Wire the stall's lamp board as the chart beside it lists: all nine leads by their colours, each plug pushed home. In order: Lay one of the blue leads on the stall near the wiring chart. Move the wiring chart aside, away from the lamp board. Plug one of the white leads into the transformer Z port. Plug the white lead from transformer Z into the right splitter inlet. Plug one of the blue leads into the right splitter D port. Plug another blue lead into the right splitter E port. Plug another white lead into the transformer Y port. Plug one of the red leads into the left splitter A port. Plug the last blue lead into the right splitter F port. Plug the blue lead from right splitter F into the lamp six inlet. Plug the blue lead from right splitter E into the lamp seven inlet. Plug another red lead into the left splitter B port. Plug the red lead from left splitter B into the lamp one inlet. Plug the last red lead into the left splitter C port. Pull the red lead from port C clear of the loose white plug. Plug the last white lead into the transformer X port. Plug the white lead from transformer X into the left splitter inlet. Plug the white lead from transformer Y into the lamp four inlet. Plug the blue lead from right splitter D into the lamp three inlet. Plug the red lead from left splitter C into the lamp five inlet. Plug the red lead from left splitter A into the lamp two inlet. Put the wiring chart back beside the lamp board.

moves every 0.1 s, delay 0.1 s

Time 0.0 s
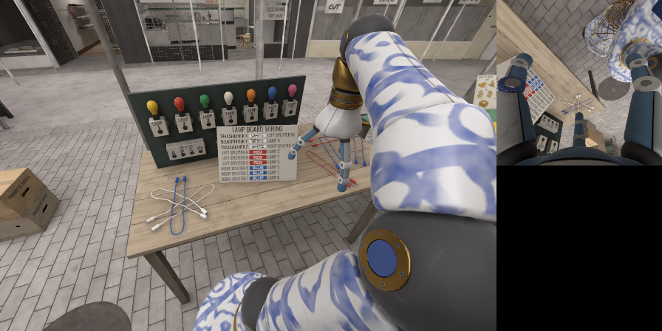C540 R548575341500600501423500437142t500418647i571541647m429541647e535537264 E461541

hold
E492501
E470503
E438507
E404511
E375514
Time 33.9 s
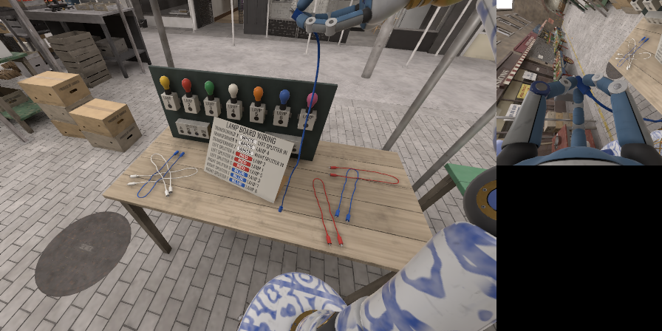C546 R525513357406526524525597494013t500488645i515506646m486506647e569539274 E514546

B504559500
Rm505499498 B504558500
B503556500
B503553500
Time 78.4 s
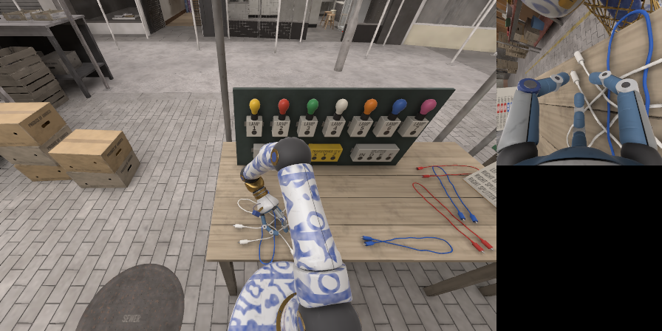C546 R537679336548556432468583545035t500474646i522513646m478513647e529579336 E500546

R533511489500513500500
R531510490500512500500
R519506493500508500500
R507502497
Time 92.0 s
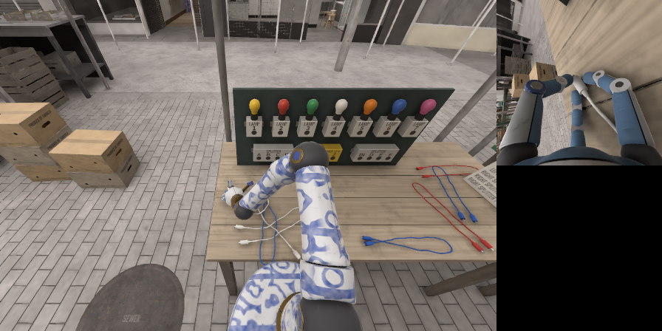C545 R479689393472555578519583448019t500483646i517504646m483505646e540586339 E500546

Rt500505500i495503501m505502501
Rt500505500i497504501m502504500
Rt500502499i496503499m505502499
Rt500503498i494502498m506501498
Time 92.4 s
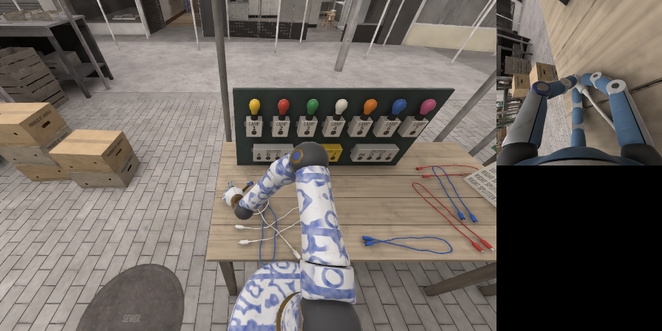C546 R479689393472555578519583448013t500487647i514504646m485504647e540586339 E500546

R500499500
R500491500
R500488500t500502499
R500491500i495500498
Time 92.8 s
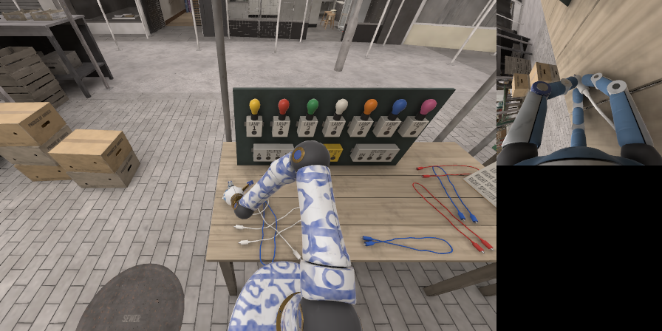C546 R479686393472556578519583448012t500489646i514506646m486505647e540583338 E500546

hold
hold
hold
R500483500t500503498i491497496m509497495e498483492
R500467501t500506497i488496494m512495494
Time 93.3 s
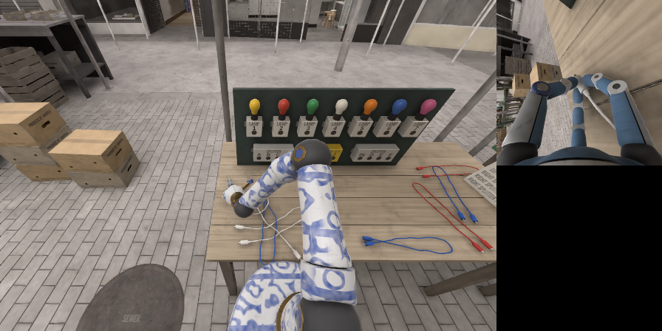C546 R479683393472556578519583448011t500489645i514506646m486505647e540580336 E500546

R500458500m512495494
R500459500i488496494m512496494
R500460500
R500462500
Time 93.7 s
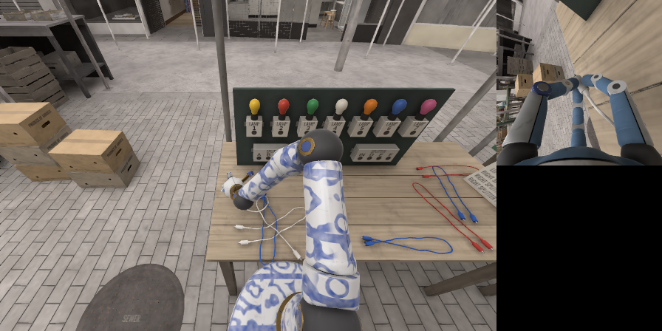C546 R479668393472556578519583448009t500491645i514505646m487505646e541565328 E500546

R500475500
hold
hold
Rm513497494
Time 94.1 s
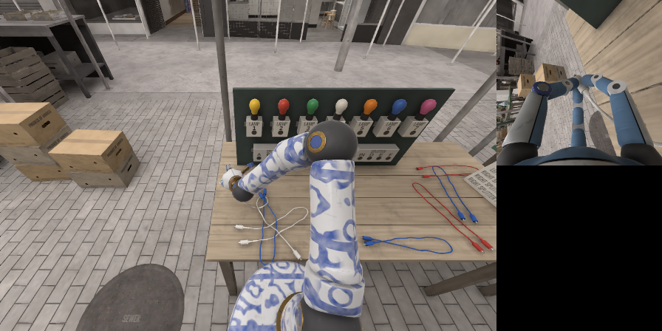C546 R479660393472556578519583447009t500491645i514505646m487505646e541560323 E500546

R500503500t500503499i489497495m512497495
R500521498t500502499i490498496m510498496
R500541496t500501499i491498496m509498496
R500552494i492499497m509499497e496541529
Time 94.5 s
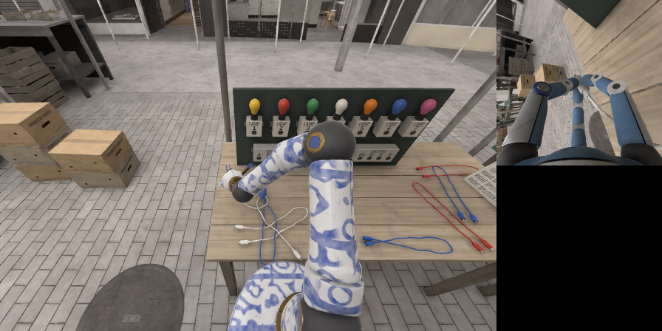C545 R479665393472556578519583447010t500491645i514505646m487505646e541567329 E500546

R501550493t500501500
R501539495t500501500m508499497
R501526498t500500501i493499497
R500515499
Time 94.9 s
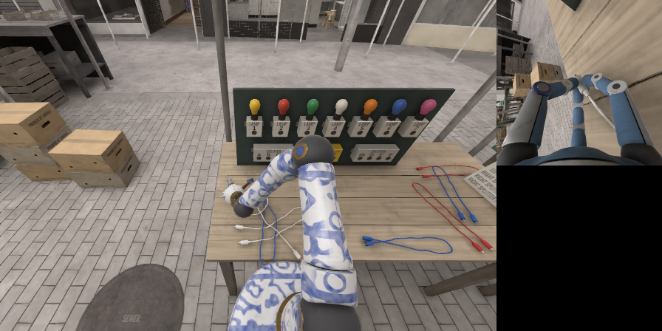C546 R479685391472556578519583448010t500490645i514506646m486506647e540581337 E500546

R500509499i495499498m506499498
Ri498500499m502500499
Rt500500499i500501500m499500500
Rt500499500i501501500m499501500
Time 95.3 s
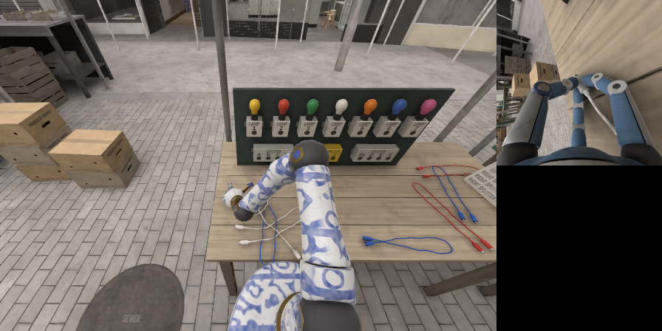C546 R479687390472556578519583448011t500490646i515506646m486506647e539584338 E500546

Rt500497500i501501500m499501500
Rt500496500i502501500m498501500
R500500500t500493500i504503500m496503500
Rt500488501i508506500m493506500
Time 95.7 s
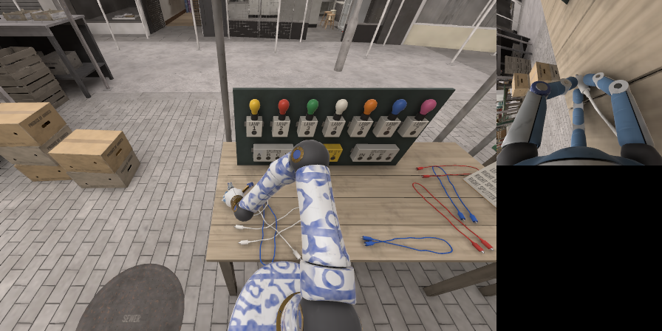C546 R479687390472556578519583448016t500487645i516507647m484507647e539584338 E500546

Rt500489501i506505500
hold
Ri502503501m498502500
Ri502503501m499502500
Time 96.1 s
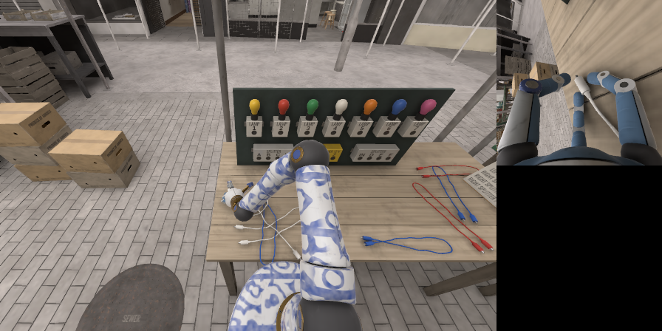C546 R479687390472556578519583448032t500475646i521511646m478511647e539584338 E500546

Ri502504501m499503500
R500499500
R500498500t500499500m499503500
R500498500i502504501
hold
